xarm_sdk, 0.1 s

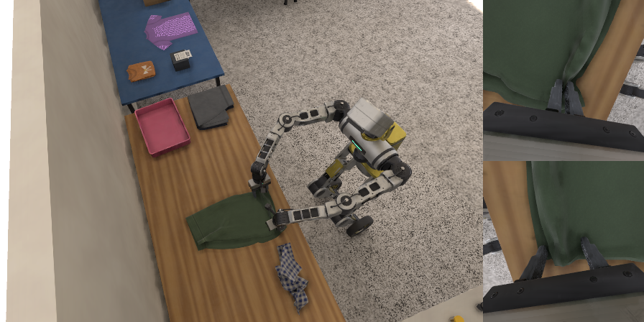R 591 -119 797, 3 17 -98, 100 -5 2, 61. L 620 73 808, -1 -27 -96, -100 5 0, 7. Base. Camera 974 552 2393, -21 -48 -85, -88 47 -5
right.set_servo_cartesian([591.2, -119.5, 796.9, 178.6, -9.9, 87.5])
right.set_gripper_position(473)
left.set_servo_cartesian([620.0, 72.8, 807.6, -179.7, -15.6, -92.9])
left.set_gripper_position(57)
base.move(0.0, 0.0, 0.0)

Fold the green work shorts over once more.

right.set_servo_cartesian([592.6, -122.2, 789.9, 178.2, -9.6, 87.6])
right.set_gripper_position(427)
left.set_servo_cartesian([620.8, 73.0, 806.2, -179.8, -15.4, -92.8])
left.set_gripper_position(48)
base.move(0.1, 0.0, 0.0)
